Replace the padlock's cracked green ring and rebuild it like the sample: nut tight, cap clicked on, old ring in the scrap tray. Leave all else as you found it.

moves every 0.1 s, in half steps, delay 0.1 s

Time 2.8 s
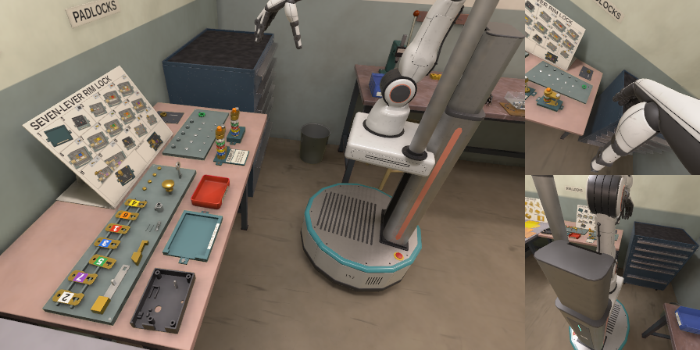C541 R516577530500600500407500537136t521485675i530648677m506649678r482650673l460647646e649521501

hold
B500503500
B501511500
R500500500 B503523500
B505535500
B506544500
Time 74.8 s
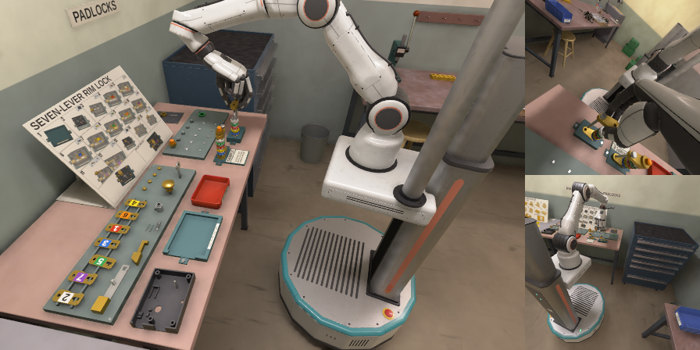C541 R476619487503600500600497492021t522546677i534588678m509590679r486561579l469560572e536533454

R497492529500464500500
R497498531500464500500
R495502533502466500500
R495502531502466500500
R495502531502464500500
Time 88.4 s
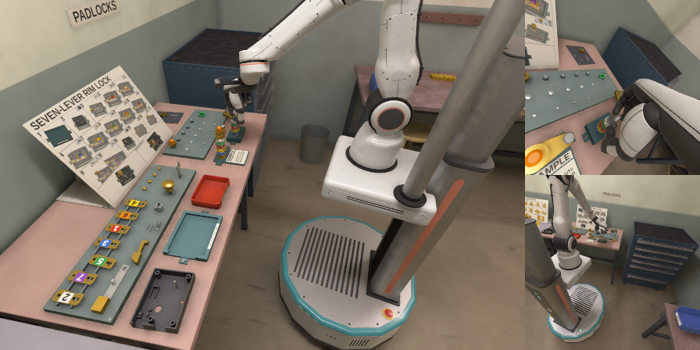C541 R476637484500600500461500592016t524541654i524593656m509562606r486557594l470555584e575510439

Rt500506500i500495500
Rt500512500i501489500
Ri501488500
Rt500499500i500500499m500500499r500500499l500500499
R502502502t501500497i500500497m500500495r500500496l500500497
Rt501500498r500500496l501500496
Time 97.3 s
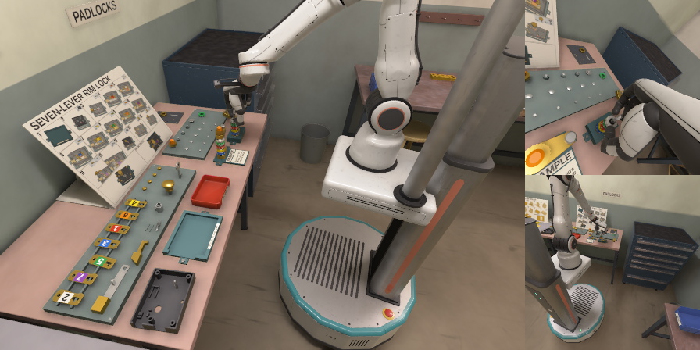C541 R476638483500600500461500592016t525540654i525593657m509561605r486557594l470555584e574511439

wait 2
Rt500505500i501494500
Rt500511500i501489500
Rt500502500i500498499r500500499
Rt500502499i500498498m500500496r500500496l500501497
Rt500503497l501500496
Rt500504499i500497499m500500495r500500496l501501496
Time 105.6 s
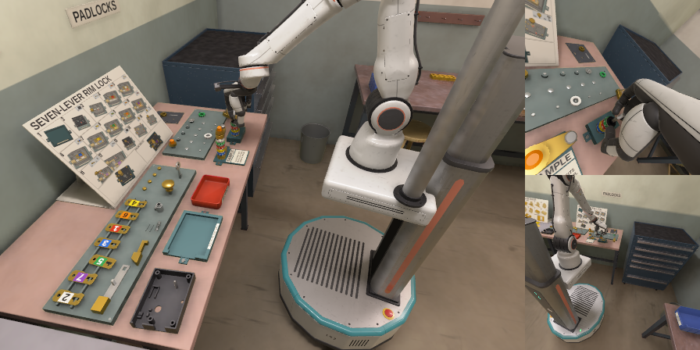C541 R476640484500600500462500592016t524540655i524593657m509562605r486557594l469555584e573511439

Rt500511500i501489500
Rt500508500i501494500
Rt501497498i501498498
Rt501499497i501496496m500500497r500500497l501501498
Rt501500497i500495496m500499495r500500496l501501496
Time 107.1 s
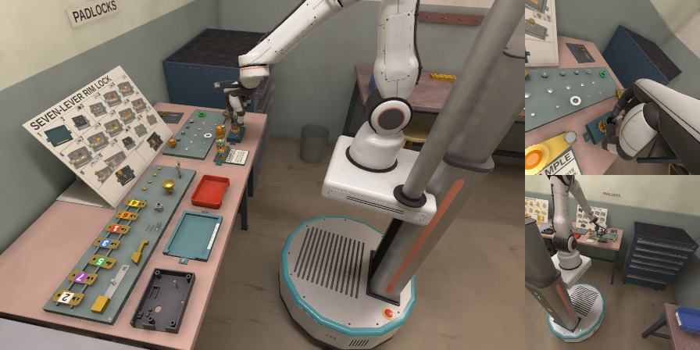C541 R476639484500600500462500592006t525545654i525583657m509562591r486559581l469559573e575511439

R500460500
R502460500
R502460500
R500458502
R496458503i501494498r499501499
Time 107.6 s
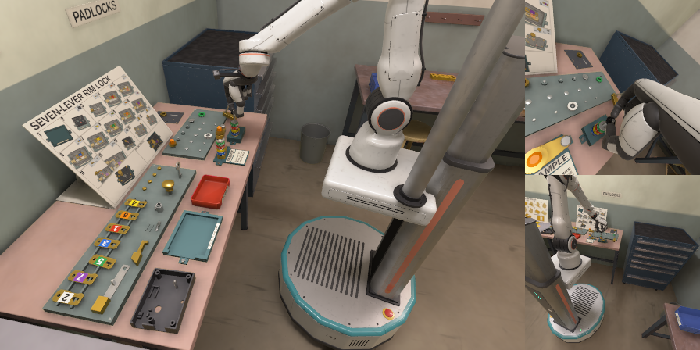C541 R476628484500600500462500592007t525545654i525583657m509564590r486560580l469560572e581509438

R475470508
R444492517
R421518523
R413538524
R413550524
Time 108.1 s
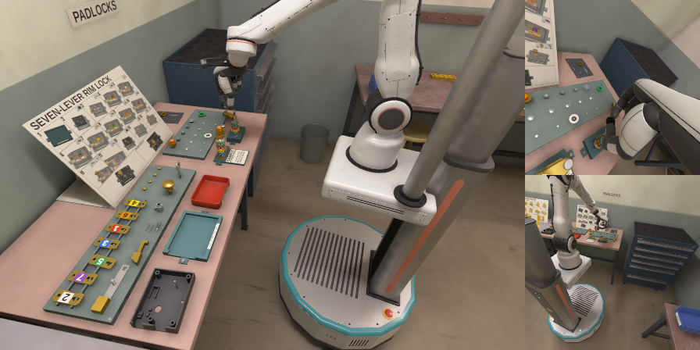C541 R460627488501600500462501592007t525545655i526582658m509564589r485561579l469560572e566513441

R415554526
R417556526
R417556526
R421554523
R425552522
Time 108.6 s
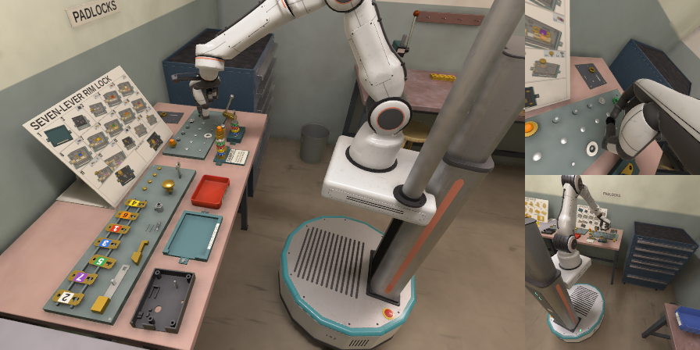C541 R439641494502600499462501592007t525545655i526582658m509564589r485561579l469560572e542527447

R438544518
R458530513
R477514508
R490504504
hold
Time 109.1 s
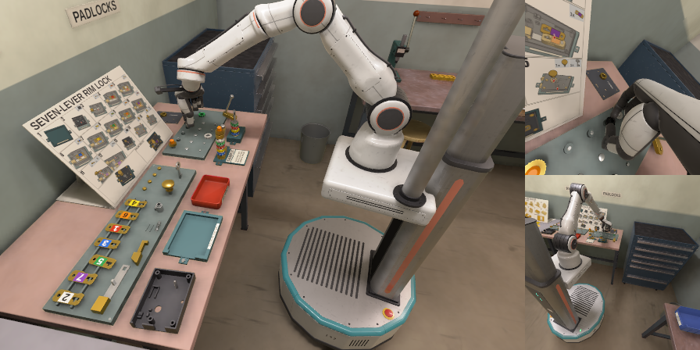C541 R426650498501600500462501592007t525545655i526582658m509564589r485561579l469560572e532536449

hold
hold
hold
hold
hold
R502506502
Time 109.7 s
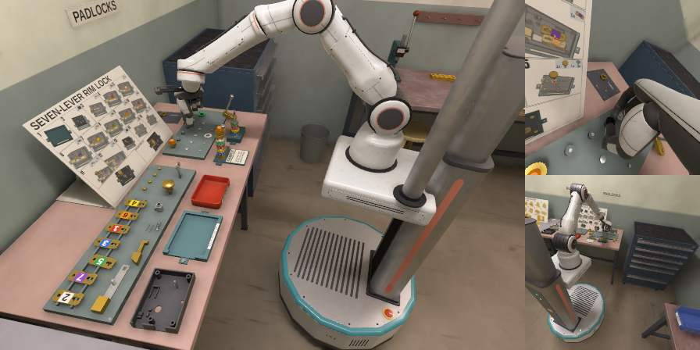C541 R426650497500600500462500592007t525545655i526582658m509564589r485561579l469560572e532536449

R502512502
R502516502
R502512502
hold
Rt500504499i501495497
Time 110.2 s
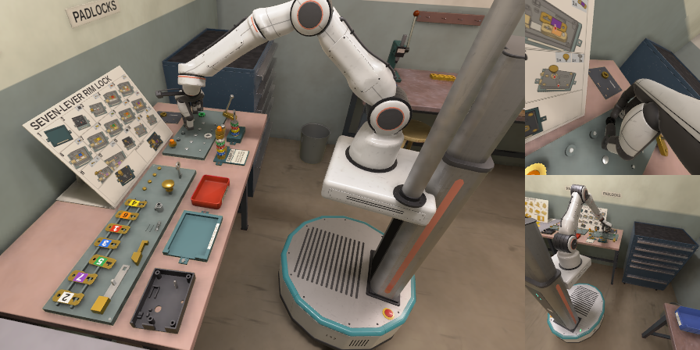C541 R426653498500600500462500592007t525545655i526582658m509564589r485561579l469560572e531537449

R502500500m500500501r500500501l501499501
hold
Rm500499503r500499502l501499502
hold
hold
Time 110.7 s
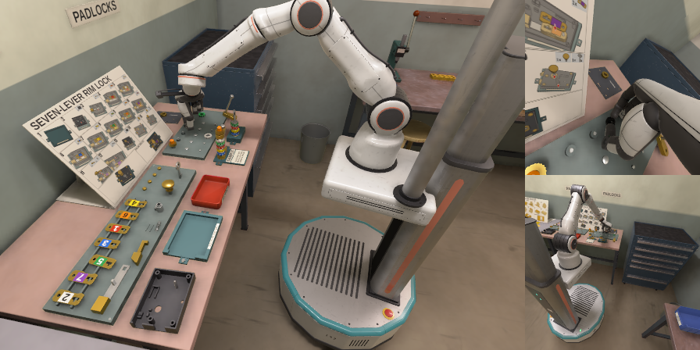C541 R426654498500600500462500592006t525545655i526582657m509563592r486560582l469558574e531537449

Rt500502499i500498499
Rt500499500i500499500m500501499r500500499l500500499
Ri500501500
Rt500498500i500502500m500500499
Rt500497500i500503500
Rt500497500i500503500
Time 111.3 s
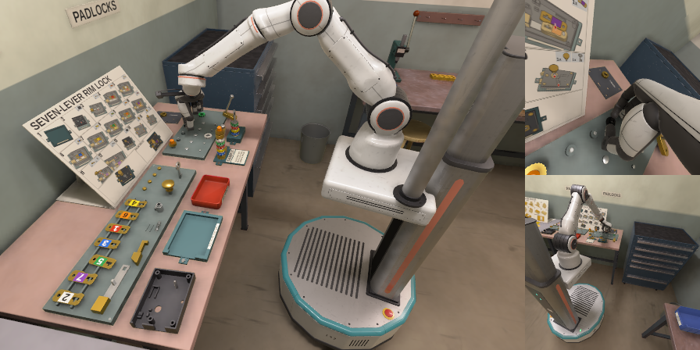C541 R426654498500600500462500592010t525542655i526584657m509563591r486559581l469558574e531537449

Rt500494500i499510500m500499506r500499503l500499502
Rt500497500m500500509r500498509l501498508
Rt499500500m499500509l501498507
Rm499500507r500500505l501500504
Rt500501500m500499505r500500503l501500502
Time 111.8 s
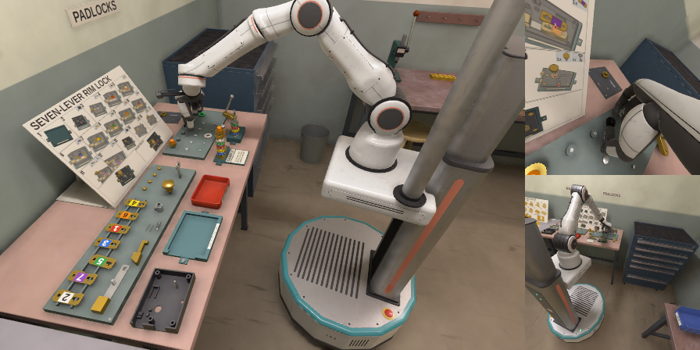C541 R426654498500600500462500592018t524539655i525594657m509562602r486558590l469556581e531537449

Rm500500503r500500503l500500502
Rr500500503l500500502
Rr500500502l500500502
R502490500
R504478499l501499501
R516466497
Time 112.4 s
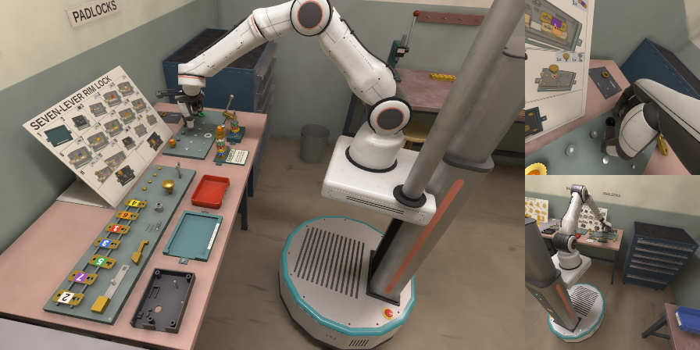C541 R426652498500600500462500592017t524539655i525594657m509562605r486557594l469556584e532536449

R535458492
R556450485
R574444480
R583444476
R585444476
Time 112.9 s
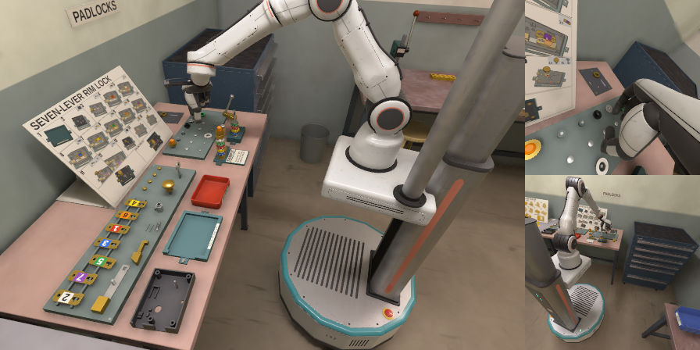C541 R439640494499600501461499592017t524539655i525594657m509562605r486557594l470555584e548522445

R585446476
R586446478
R588450478
R591456475
R587472476
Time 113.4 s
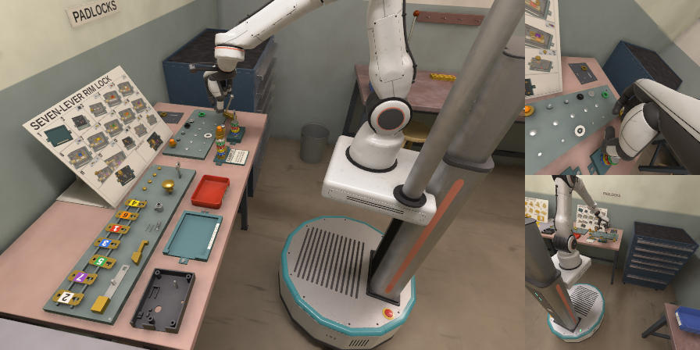C541 R465625487499600501461499592017t524539655i525594657m509562605r486557594l470555584e573511439

R576494480
R553516487
R523530494
R504536499
R500538500
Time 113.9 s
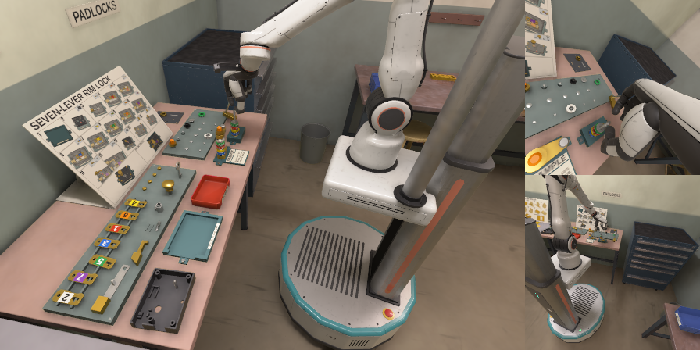C541 R476628484499600500461499592017t524539655i525594657m509562605r486557594l470555584e580509438

R500538500
R502538500
R502536502
R502530502
R502520500
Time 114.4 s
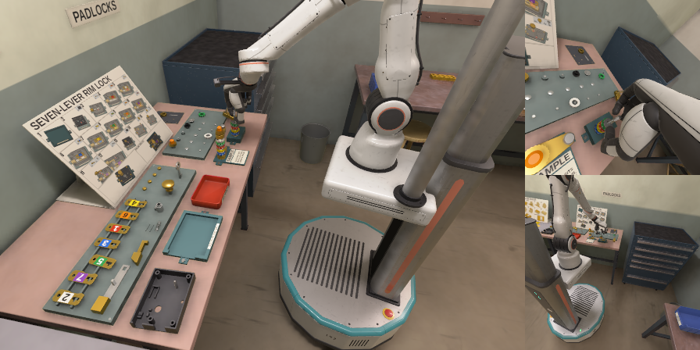C541 R476638484500600500462500592017t524539655i525594657m509562605r486557594l470555584e574511439

hold
hold
hold
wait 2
Rt500506500i500494500
Rt500511500i501488500
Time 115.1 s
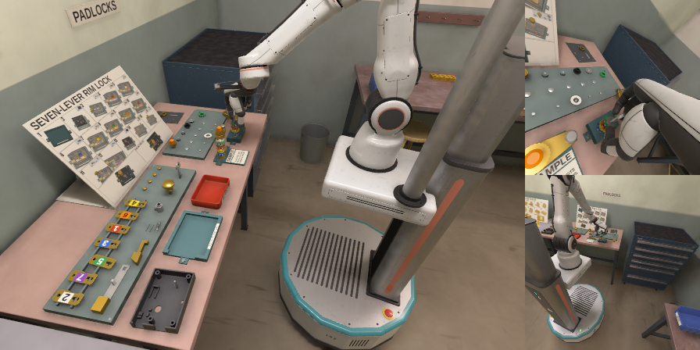C541 R476640484500600500462500592017t524540655i525594657m509562605r486557594l470555584e573511439

Rt500511500i501488500
Rt500507499i501494499
Rt500495499i500497498
Rt501497497i501495496m500500497r500500497l500500498
Rt501498498m500500495r500500496l501500496
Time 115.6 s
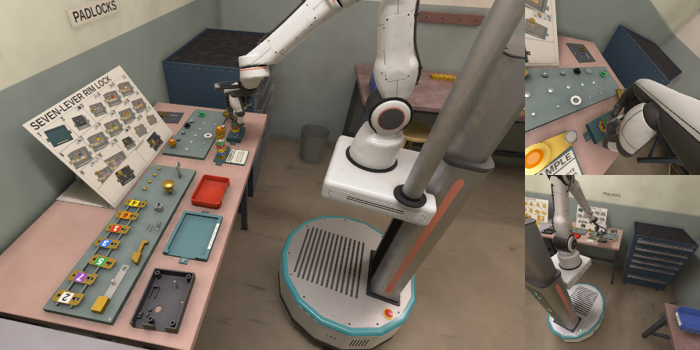C541 R476640484500600500462500592007t524546655i525585657m509562605r486557594l470555584e573511439

Rt500504499i501494498m500500495r500500496l501501496
Rm500500495r500500496l501501496
Rm500500496r500500496l501501496
Rm500500496r500501496
Rt501504498m500500496r500501496l500501497
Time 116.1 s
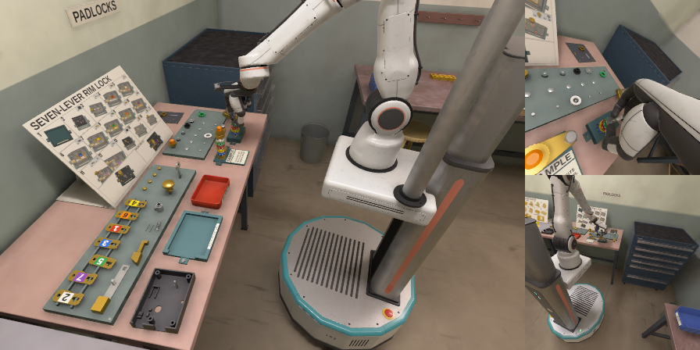C541 R476640484500600500462500592007t524545655i525583657m509562597r486557586l470557578e573511439

R502500500m500500496r500501496l500501497
R500502500m500501496l500501497
R500504500r499501498l500501498
Rm500501498r499502498
hold
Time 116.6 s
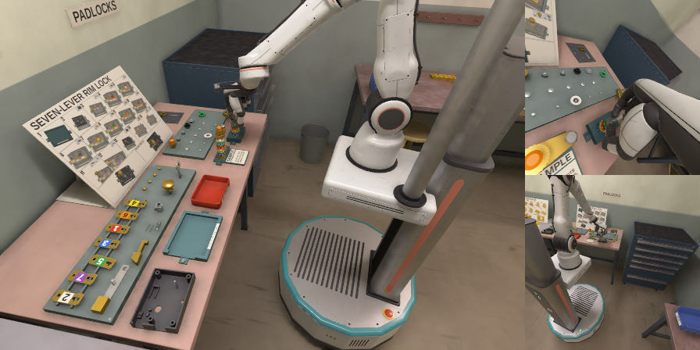C541 R476640484500600500462500592007t524545654i525583657m509563591r486559582l469559574e573511439

hold
R502488500m500500502r500501500l500500501
R502472500
R502460500
R502458500
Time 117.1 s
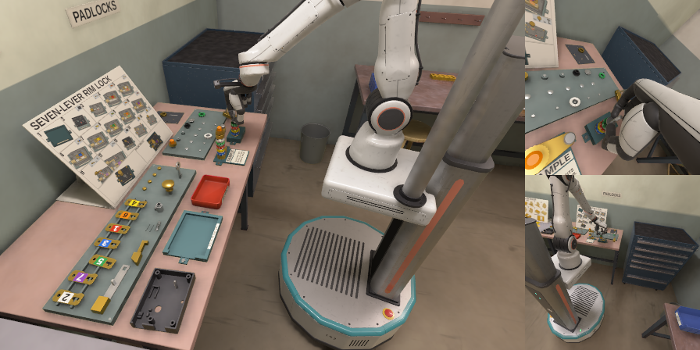C541 R476636484500600500462500592007t525545654i525583657m509563592r486560581l469559574e576510439

R502458500
R502458500m500500499l501500499
R500456500
R494460501
R464476502
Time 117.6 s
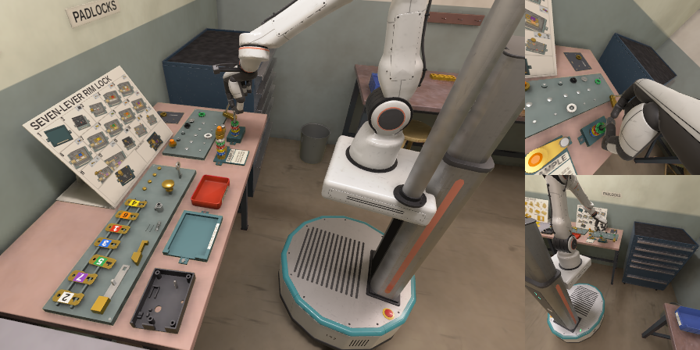C541 R476624484500600500462500592007t525545654i525583657m509563591r486560581l469559573e582509437

R434500503
R414526504
R408542505
R408554505
R410556505
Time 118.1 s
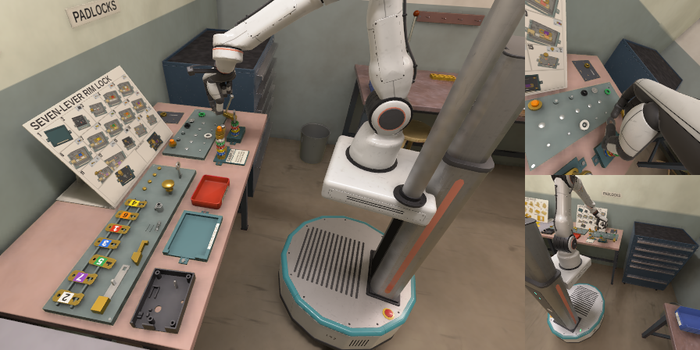C541 R453632484501600500462501592007t525545654i525583657m509563591r486560581l469559573e559516441

R412556504
R412556504501498504500
R416554506
R424548504
R444536503
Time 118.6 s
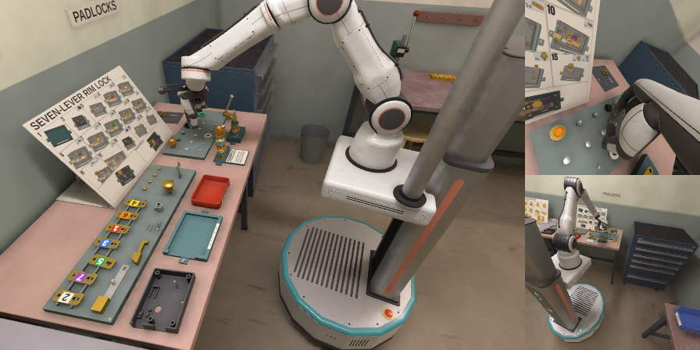C541 R428648485502600500461501592007t525545654i525583657m509563591r486560581l469559573e536531444

R462524502
R482510503
hold
hold
hold
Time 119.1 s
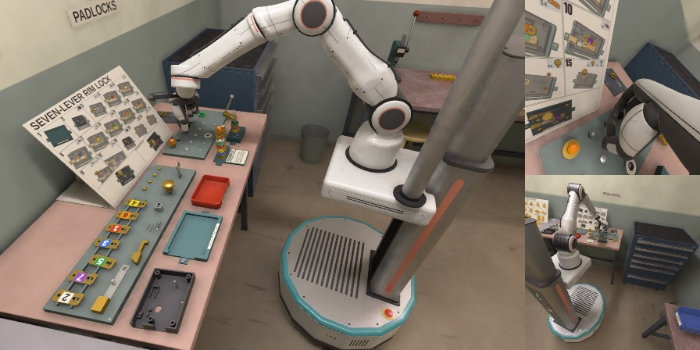C541 R424650485500600500461500592007t525545654i525583657m509563591r486560581l469559573e531535444

hold
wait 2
R503506504
R501514504
R501516504
R502510502
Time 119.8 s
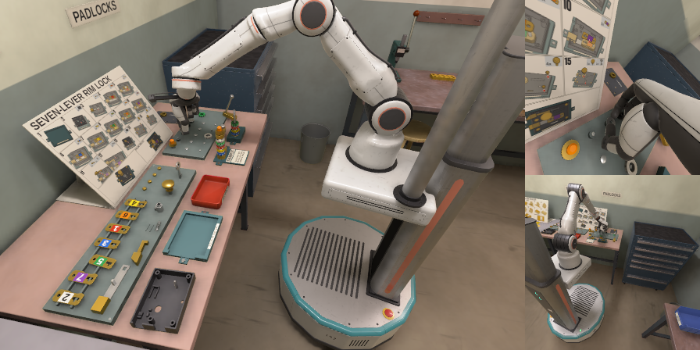C541 R424652486500600500461500592007t525545654i525583657m509563591r486560581l469559573e530537444

R502504500
R502500500
hold
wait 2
Rt500502500i501497499
Rt500501500i500499500
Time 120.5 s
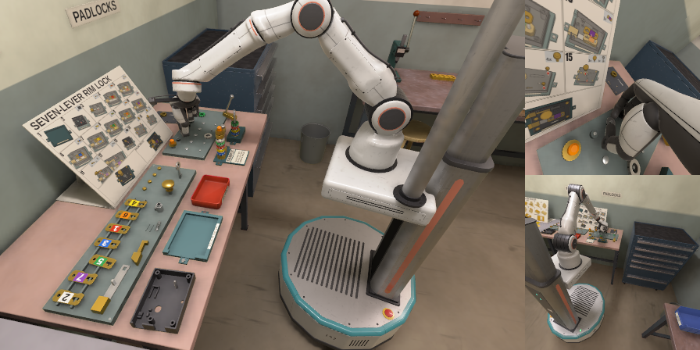C541 R424654486500600500461500592007t525545654i526583657m509563591r486560581l469559573e530537444

Rt500499500i500501500
Rt500498500i499502500
Rt500497500i499503500
Rt500495500i499508500m500499504r500499503l500499502
Rt499495500i499509499m500499508r500500505
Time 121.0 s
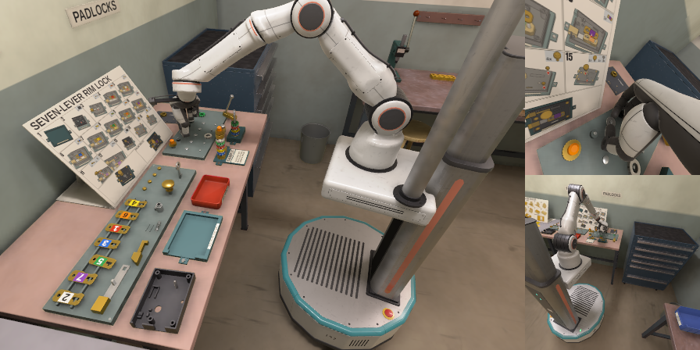C541 R424654486500600500461500592014t525540654i525589657m509563594r486560583l469558575e530537444

Rt499498500m500500509r500499506l501498507
Rm500500508r500500505l500499505
Rm500499506r500499503l500499503
Rm500500503r500500503l500500502
Rm500500502r500500503l501500502
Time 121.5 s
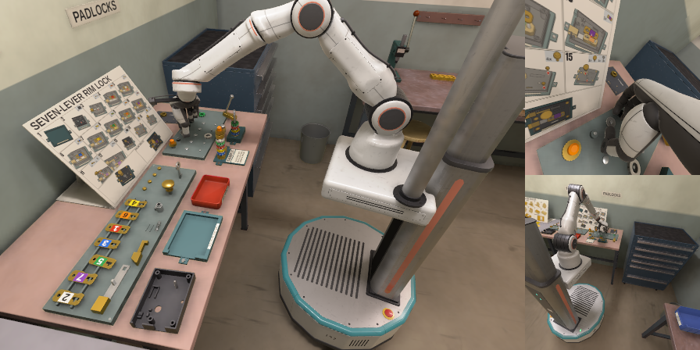C541 R424654486500600500461500592017t524539654i524594656m509562604r486559589l469556580e530537444

R502490502r500500503l501500502
R504478501r500499502l501500502
R518466499l500500502
R540456497r500499501l500499502
R562448498r500499501
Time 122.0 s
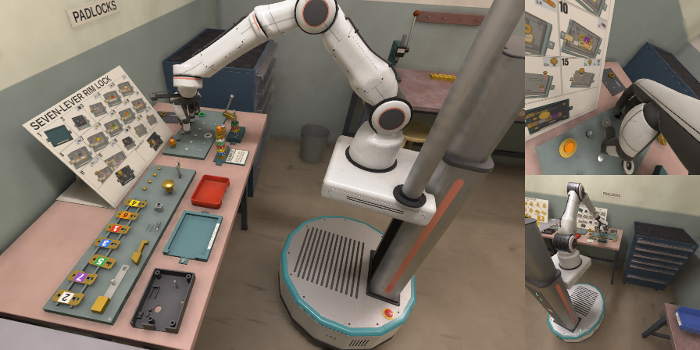C541 R428647486500600500461500592017t524539654i524594656m509562605r486558593l469556584e535532444

R579444497r500499501
R586446496l501500500
R588446496
R590446495
R592444495
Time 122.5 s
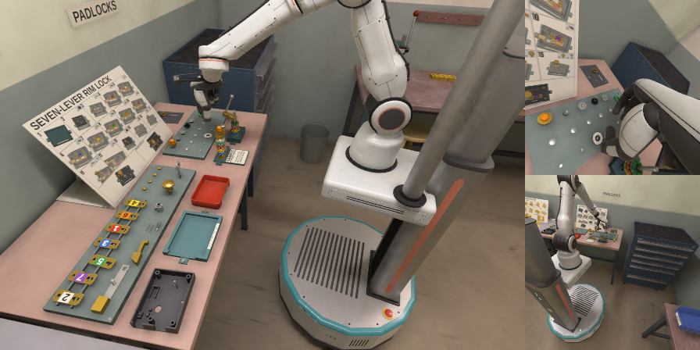C541 R450633485499600500461499592017t524539654i524594656m509562605r486557594l470555584e558517441

R594448495
R594456495
R586474496
R570498497
R546520498
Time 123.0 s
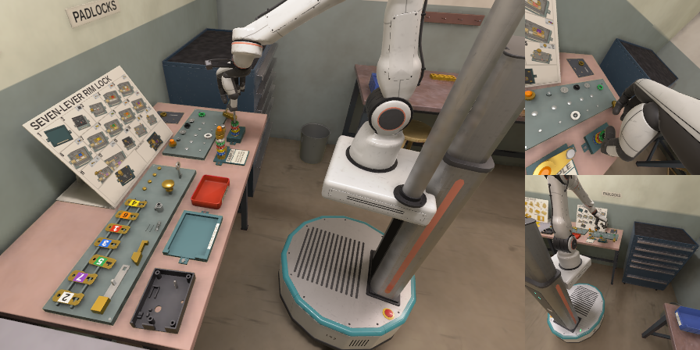C541 R474624483498600500461499592017t524539654i524594656m509562605r486557594l470555584e581509438

R520532499
R504538499
R500538500
R500538502
R502538502
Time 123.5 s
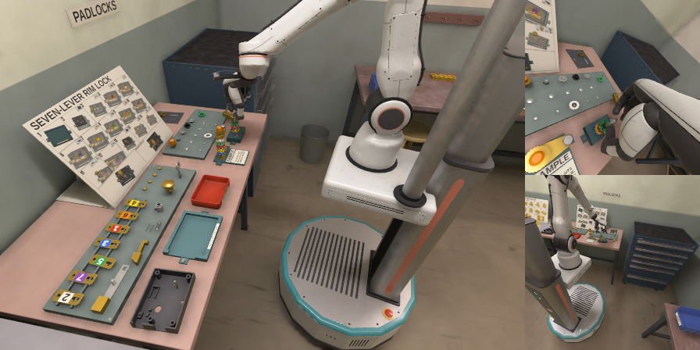C541 R476634483500600500461500592017t524539654i524594656m509562605r486557594l470555584e577510438

R502534500
R502530500
R500520500
R502510500
hold
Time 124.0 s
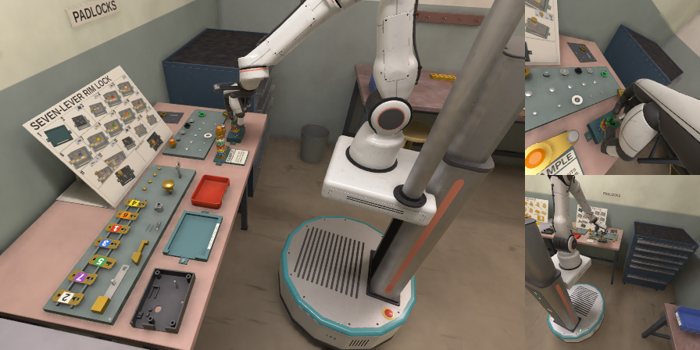C541 R476641483500600500461500592017t524539654i524594656m509562605r486557594l470555584e572511439

hold
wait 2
Rt500505500i500495500
Rt500511500i501489500
Rt500501500i500499500r500500499
Rt501502499i501499499m500500496r500500496l500501497
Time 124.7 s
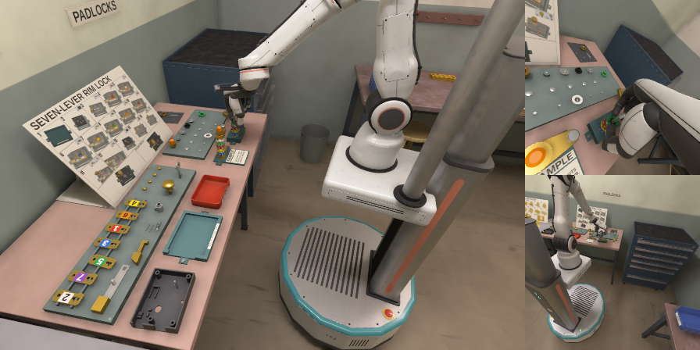C541 R476641483500600500461500592010t524544655i525589657m509562605r486557594l470555584e572511439

Ri500498498l501500496
Rt500503499i500497499m500500495r500500496l501501496
Rm500500495r500500496l501501496
Rr500500496
Rm500500496r500501496l500501497
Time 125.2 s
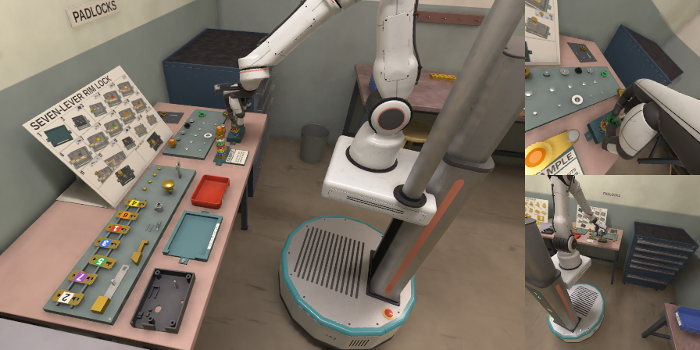C541 R476641483500600500461500592010t524545654i525589656m509562597r486557587l470557578e572511439

Rm500500496l500501497
hold
Rm500501498r499502498
R502490502
R502476502
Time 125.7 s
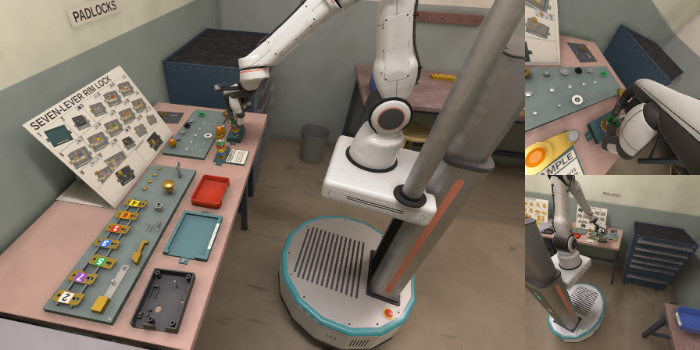C541 R476640483500600500461500592010t524545654i525589656m509563593r486559583l470558575e573511439

R502464500
R502460500
R500458500
R502458500
R502458500
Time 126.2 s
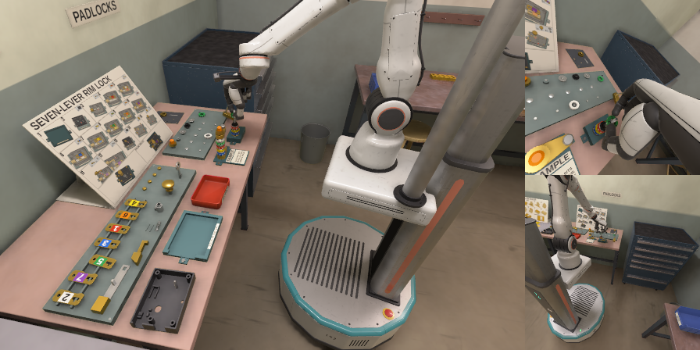C541 R476630483500600500461500592010t524545654i525589656m509563593r486559583l470558575e579509438

R502460502t500503499
R498464486
R493472459i500497499m500500499r500501499
R488486429500498498500i501496499l500500499
R485498405t501504499m500500498r500501498l500501499
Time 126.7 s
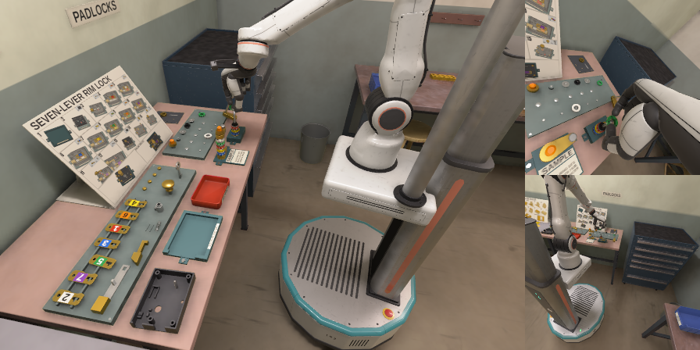C541 R474622475500600500460500592010t524545654i525589656m509563592r486560582l469558575e583509436

R483506395500498500500m500501498r500501498l500501498
R481508394498496500500t500505498i500496498m500501498r500501498
R480510392
R482512391498496498500
R483518395
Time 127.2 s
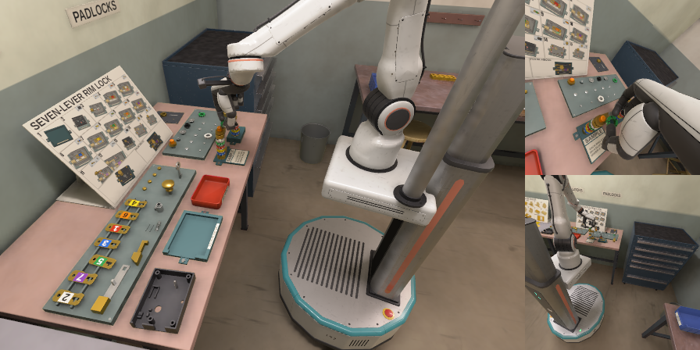C541 R469624446500600501458499591010t524545655i525589656m509564590r486561580l469559573e577510432

R484532399496496501500
R482546404496496501500
R485554409
R485558409498496498500
R486560413
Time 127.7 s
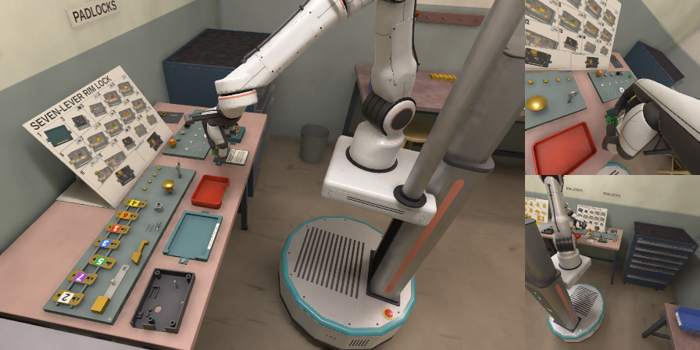C541 R465638417501600501456499590010t524545655i525589656m509564590r486561580l469559573e564515422

R487554423496498501500
R490542439496498501500
R494526461
R498514478
R501504492498498502500
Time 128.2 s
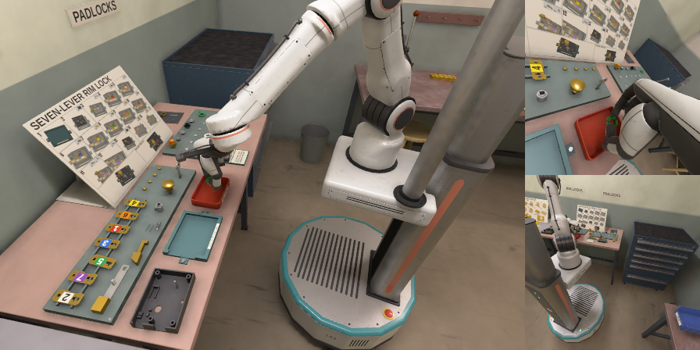C541 R462646404501600501455500589010t524545655i525589656m509564590r486561580l469559573e555520414

hold
hold
hold
hold
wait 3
R502514500
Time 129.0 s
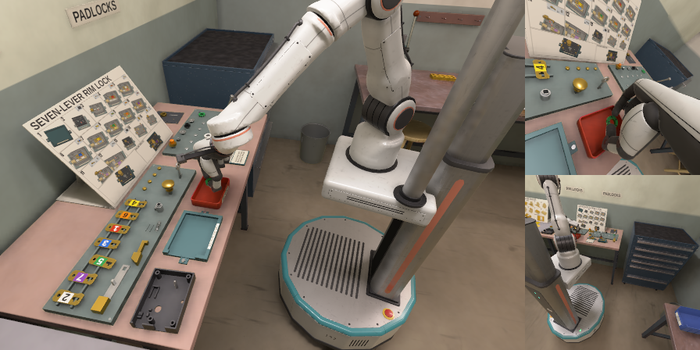C541 R462646404500600500454500589010t524545655i525589656m509564590r486561580l469559573e556520415

R502528500500502500500
R502530502
R502524502
R502522502
R502522500
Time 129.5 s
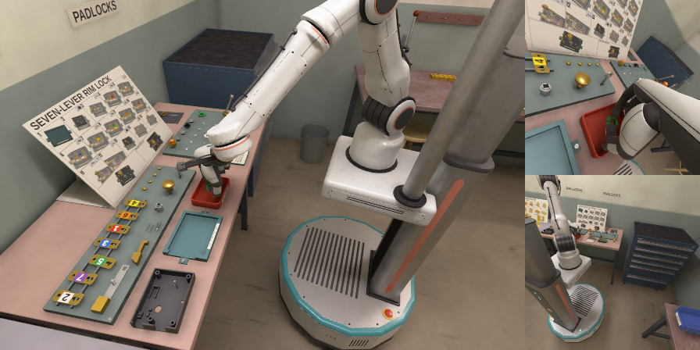C541 R462653404500600500455500589010t524545655i525589656m509564590r486561580l469559573e552522412

R502512502
R502502502
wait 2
Rt500502499i500498499
Rt500501500i500499500
Rt500499500i500501500
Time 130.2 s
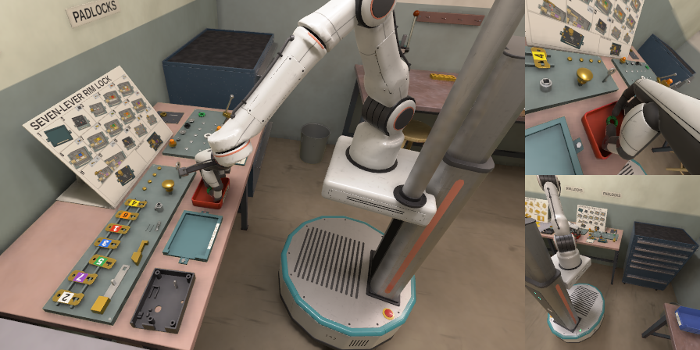C541 R462656404500600500455500589010t524545655i525589657m509564590r486561580l469559573e551523412

Rt500498500i500502500
Rt500497500i500503500
Rt500496500i500504500
hold
hold
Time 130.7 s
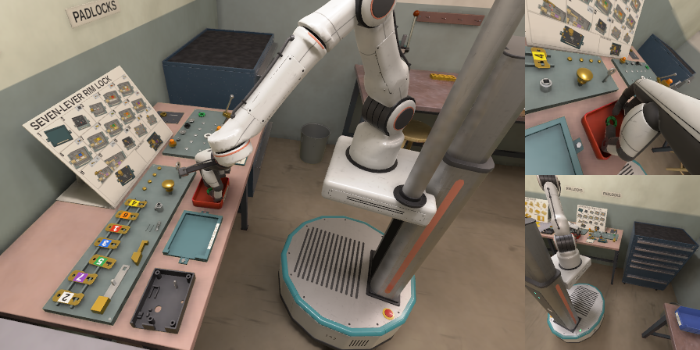C541 R462656404500600500455500589016t524541655i525593656m509564590r486561580l469559573e551523412

hold
hold
R502492502m500499505r500498503l501498503
R502480502m500499508r500498506l500499505
R500468502m500500508r500499504l500499504
R500462502m500500508r500496505l501498507
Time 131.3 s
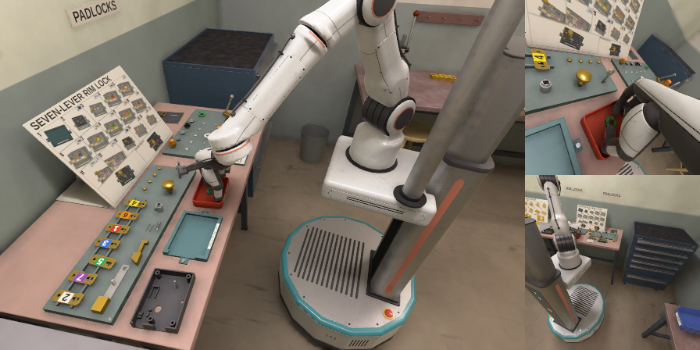C541 R463653404500600500455500589017t524540655i525594657m509563596r486559585l469558577e553522413

R499462516m500499507r500497505l501498506
R495460541r500498505l501499505
R489458567m500499503
R484458586r500501502
R483462596500502500500r500501502l500500501
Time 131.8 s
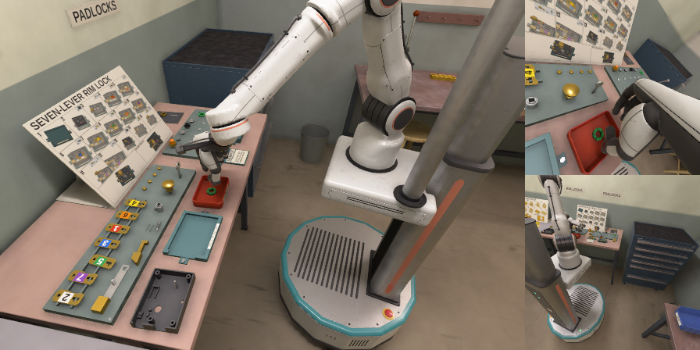C541 R460641417500600500455500589016t524540655i525594657m509561605r486556592l470556584e558517421

R482464598
R482470598r500501502
R480480601
R480488603502502502500
R481496604
